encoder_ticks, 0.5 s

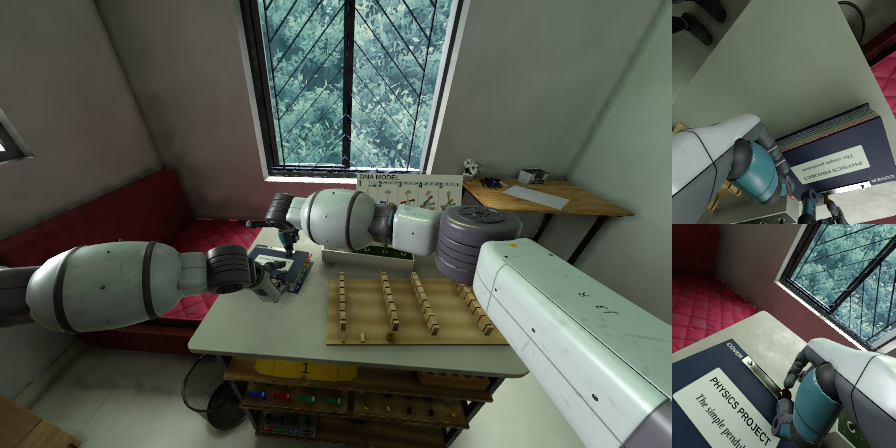R joints 114 8 -94 72 49 -69 71, 889 160 57, 0 -2 -100, 100 3 0, 9, tips 25 38 133, 26 79 136, 9 56 78. L joints 112 57 -99 119 -134 47 73, 763 167 77, 94 -25 -25, 30 19 94, 0, tips 22 -43 153, 24 -73 155, 9 -54 93. Torso joints 381. Base. Head 0 32. Camera 241 -1 573, 85 0 -53, 0 -100 0
3340,2138,979,2869,2603,1262,2861,9,25,38,133,26,79,136,9,56,78,3318,2696,919,3402,529,2585,2876,0,22,-43,153,24,-73,155,9,-54,93,381,0,0,2048,2047,2412

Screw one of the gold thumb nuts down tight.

3339,2187,986,2831,2871,1508,2278,4,24,40,133,26,77,135,9,54,93,3311,2695,917,3398,518,2581,2880,8,22,-43,153,22,-88,158,8,-54,93,380,0,0,2048,2046,2414
